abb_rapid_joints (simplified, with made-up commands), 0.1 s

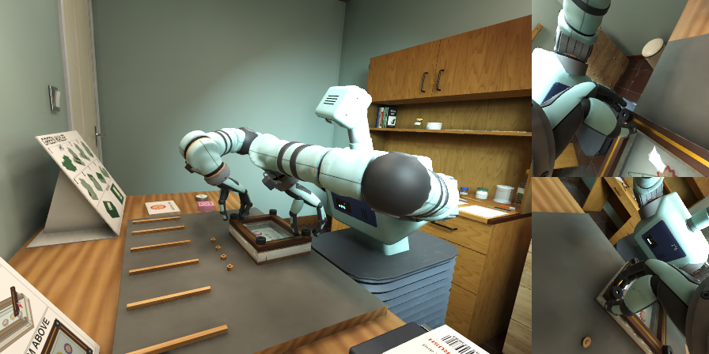R joints 127 33 -94 63 -95 143 -7, 531 -40 895, 0 1 -100, -99 -14 0, 34, tips 13 17 104, 20 63 106, 6 64 105. L joints 116 53 -73 109 -99 141 10, 404 114 896, 1 0 -100, 91 -41 0, 34, tips 13 -16 105, 20 -63 106, 5 -62 105. Torso joints 86. Base. Camera 749 594 1131, -43 -88 -19, -90 43 5
T_ROB_R: MoveAbsJ [127.3,33.3,-93.5,63.0,-94.8,143.0,-6.5], v10, fine, tool0;
T_ROB_R: g_MoveTo 34.1;
T_ROB_R: Set_thumb [12.6,16.6,104.3];
T_ROB_R: Set_index [19.9,63.2,105.7];
T_ROB_R: Set_middle [5.6,63.5,105.3];
T_ROB_L: MoveAbsJ [116.4,53.0,-73.3,109.1,-98.5,141.3,9.5], v10, fine, tool0;
T_ROB_L: g_MoveTo 33.8;
T_ROB_L: Set_thumb [12.6,-16.1,104.9];
T_ROB_L: Set_index [20.1,-62.6,105.7];
T_ROB_L: Set_middle [5.2,-62.2,105.4];
Set_torso [85.9];
Set_base [0.0,0.0,0.0];

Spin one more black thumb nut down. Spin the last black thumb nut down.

T_ROB_R: MoveAbsJ [135.6,27.7,-106.2,63.4,-101.0,148.5,-38.8], v600, fine, tool0;
T_ROB_R: g_MoveTo 33.8;
T_ROB_R: Set_thumb [12.8,16.3,104.4];
T_ROB_R: Set_index [19.9,62.2,105.7];
T_ROB_R: Set_middle [5.6,63.3,105.3];
T_ROB_L: MoveAbsJ [105.0,56.5,-60.5,109.7,-91.6,131.2,40.7], v600, fine, tool0;
T_ROB_L: g_MoveTo 34.0;
T_ROB_L: Set_thumb [12.4,-15.8,104.9];
T_ROB_L: Set_index [20.0,-62.7,105.7];
T_ROB_L: Set_middle [5.2,-62.3,105.4];
Set_base [0.0,0.1,0.0];
